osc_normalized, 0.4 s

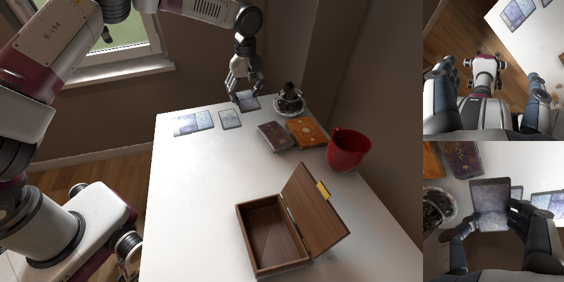R 723 -362 120, 4 3 -100, -74 67 -1, 47, tips 0 -32 145, 23 33 147, 0 32 147, -23 33 146. L 455 -69 375, 0 0 -100, 0 -100 0, 126, tips 0 76 145, 23 -74 147, 0 -74 147, -23 -74 147. Camera 209 -676 512, 50 50 -70, 61 -78 -12

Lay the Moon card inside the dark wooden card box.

[-0.518, -0.308, -0.001, 0.059, -0.086, 0.014, 0.50, 0.000, 0.000, 0.000, 0.000, 0.000, 0.000, 0.000, 0.000, 0.000, 0.000, 0.000, 0.000, 0.004, 0.002, -0.003, 0.000, 0.000, 0.000, -1.00, 0.000, 0.000, 0.000, 0.000, 0.000, 0.000, 0.000, 0.000, 0.000, 0.000, 0.000, 0.000]
